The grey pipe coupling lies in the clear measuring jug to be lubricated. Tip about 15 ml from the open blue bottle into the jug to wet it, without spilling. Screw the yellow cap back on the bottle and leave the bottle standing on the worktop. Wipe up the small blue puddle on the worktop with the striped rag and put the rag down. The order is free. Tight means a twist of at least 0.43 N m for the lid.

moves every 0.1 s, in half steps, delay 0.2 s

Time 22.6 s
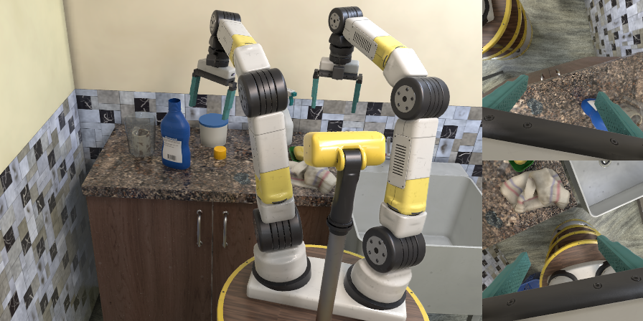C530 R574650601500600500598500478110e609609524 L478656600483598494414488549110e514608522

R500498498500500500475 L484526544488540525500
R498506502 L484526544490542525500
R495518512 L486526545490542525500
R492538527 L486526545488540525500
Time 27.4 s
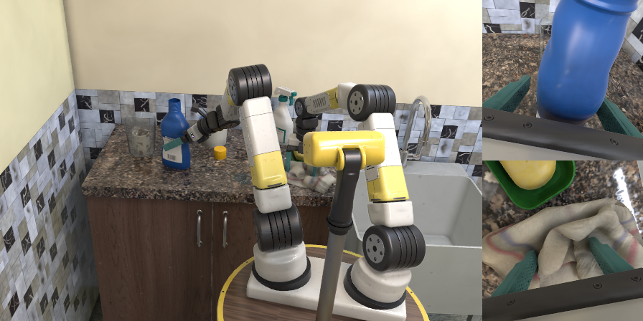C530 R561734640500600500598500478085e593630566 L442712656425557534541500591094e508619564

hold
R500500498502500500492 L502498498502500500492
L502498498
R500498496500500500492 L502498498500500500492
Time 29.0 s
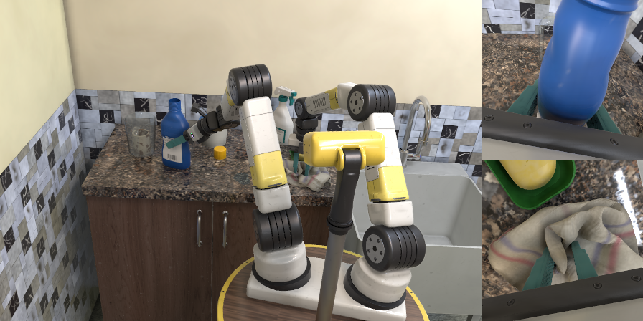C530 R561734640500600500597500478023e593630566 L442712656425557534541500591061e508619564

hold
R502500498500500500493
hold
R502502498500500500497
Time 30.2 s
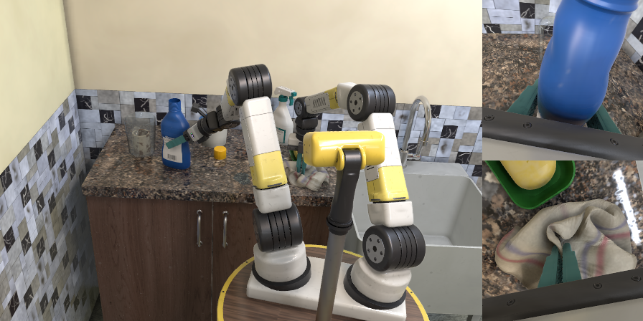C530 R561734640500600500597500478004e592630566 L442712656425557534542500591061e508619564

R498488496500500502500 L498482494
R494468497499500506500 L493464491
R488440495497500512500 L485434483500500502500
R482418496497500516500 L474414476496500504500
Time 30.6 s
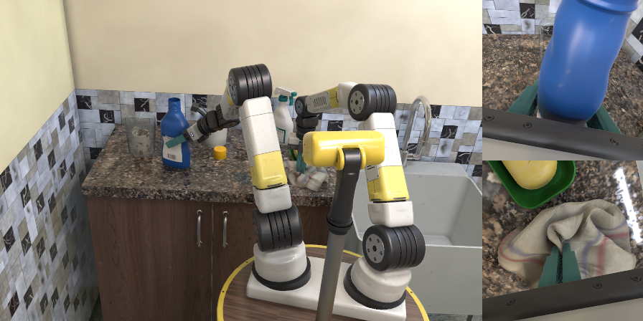C530 R560732640499600500597501478004e593629565 L441711656426558534542500591061e508619564

R469408494497500518500 L455412466489500507500
R451412492496500518500 L436424457483502511500
R429438490496500518500 L419442448477502514500
R409466487496500518500 L413456443471504516500
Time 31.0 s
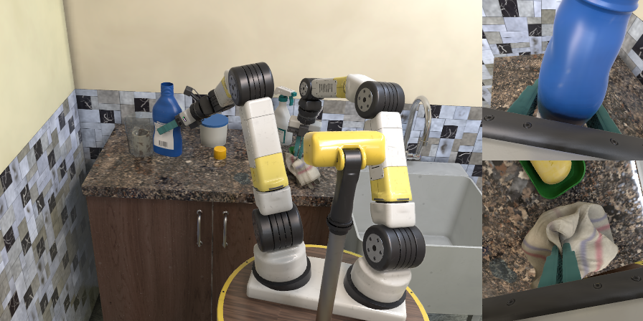C530 R555715639487599498597512478004e597626562 L434695650424557530542507591061e508615555

R399486486497500514500 L409464447465504519500
R397494486499500510500 L410468455464504521500
R397500486 L415480467462504521500
R397500486 L424490482462504521500
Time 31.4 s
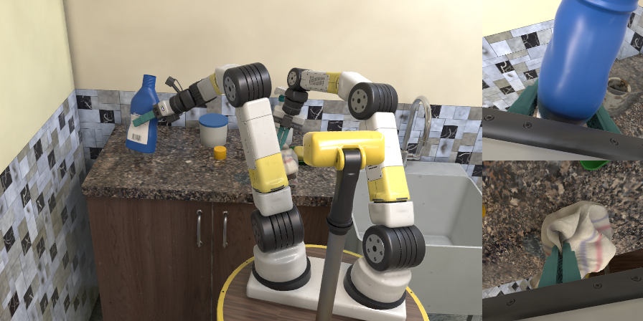C530 R534708637476597495595522477004e593628563 L414686639418553519542533585061e506615552

R397502486 L434498497462504521500
R405510488 L439504509462504521500
R429534490 L443510517462506521500e471544565
R457562493 L447514518462506521500e471548565
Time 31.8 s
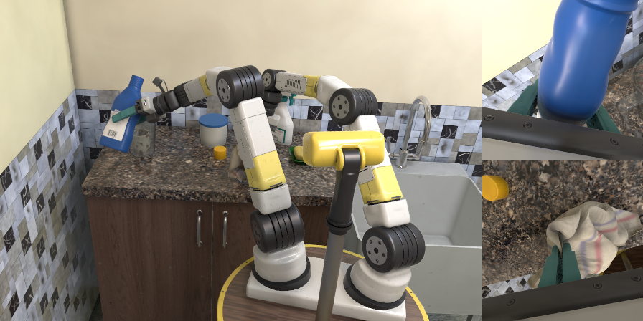C530 R511709635475597494595523477004e581633566 L397685637411544508537563569061e502619560

R481576494 L457512516464504521500e477548562
R498578496 L465512511466502521500
R504568498 L476514500468502521500
R502554500 L487514493469502519500
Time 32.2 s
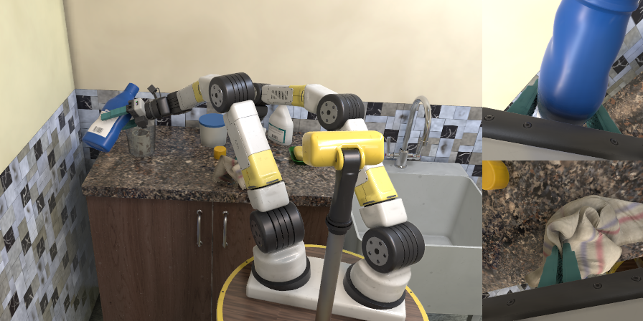C530 R503723634475597494595523477004e573638569 L386689641405531500527584546061e496629573

R501538510 L493512491471500516500
R496526522 L497510490475500516500
R480514522 L499502492479500514500
R464508507 L499492492481500512500
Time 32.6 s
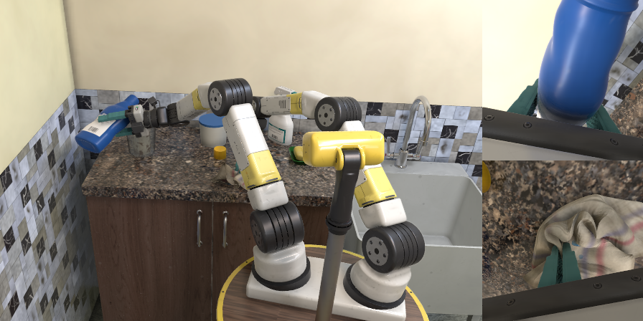C530 R503733636475597494594523477004e573642572 L382692640402517495516595526061e495635581

R460510479 L500488494485500509500
R470508456 L502490496489500507500
R493508442 L502490498493500507500
R517508440 L502492496494500504500
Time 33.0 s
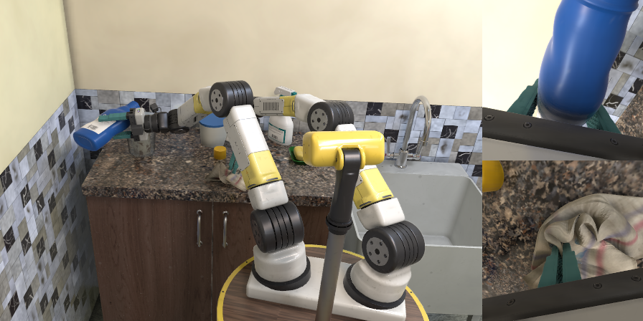C530 R496734636475597495594524477004e568647573 L382692639401509493508599513061e496638584

R538508451 L502494496496500502500
R554508467
R559508491 L502496498
R561508509
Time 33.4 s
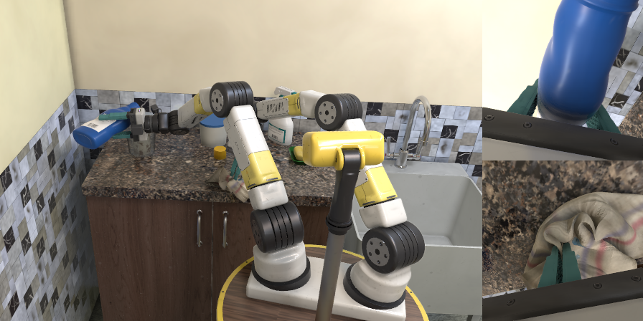C530 R500734626474596496594525477004e572638567 L382691639400506493506599509061e496639585

R552508528
R540508543
R520508552
R500508554
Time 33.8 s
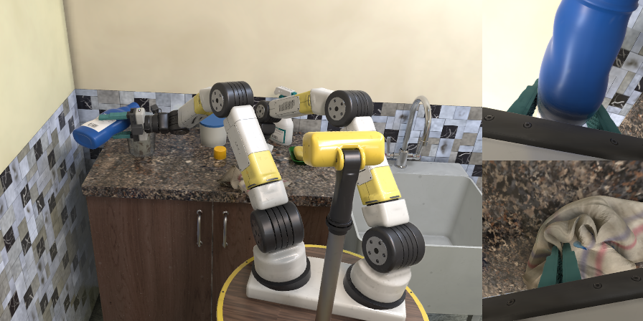C530 R509734628474596495594525477004e578635568 L382691639400506493506599509061e496639585

R480508550
R463508539
R449508520
R444508501
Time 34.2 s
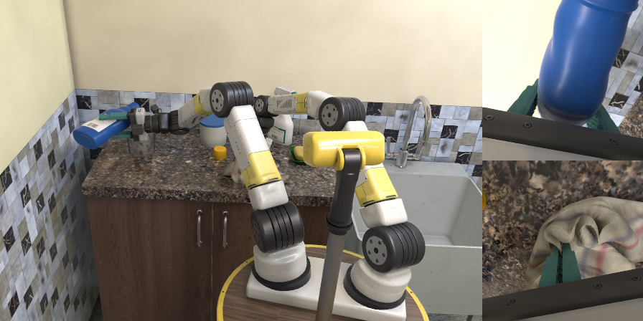C530 R508734641475597494594523477004e576643574 L382691639400506493506599509061e496639585

R446508478
R457508461
R480508451
R504508452
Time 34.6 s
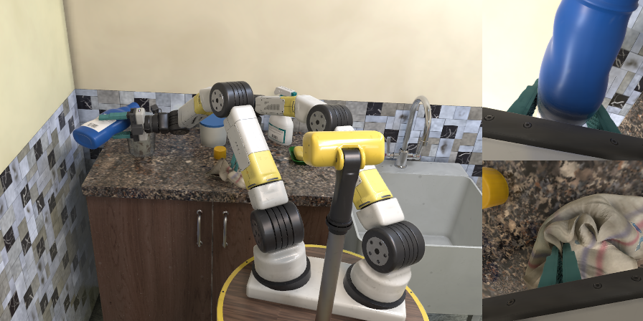C530 R497734641475597495594523477004e568650576 L382691639400507493506599509061e496639585

R532508469
R553508488
R566508499
R566508503
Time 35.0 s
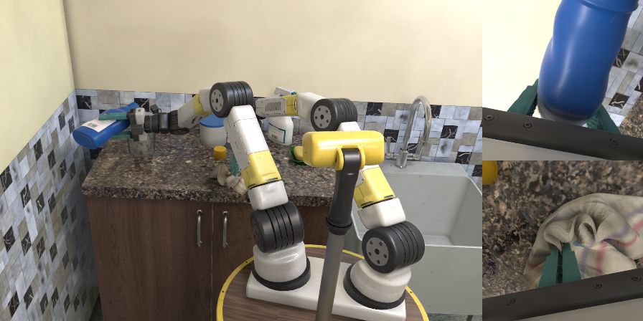C530 R499734634474596495594524477004e570643571 L382691639400506493506599509061e496639585

R556508501
R546504500
R532494499
R520478498
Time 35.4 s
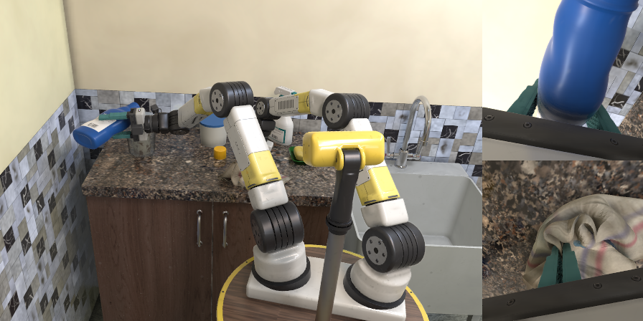C530 R510734635474596495594525477004e578639571 L382691639400506493506599509061e496639585

R518450499
R524426498
R540418501
R558424503
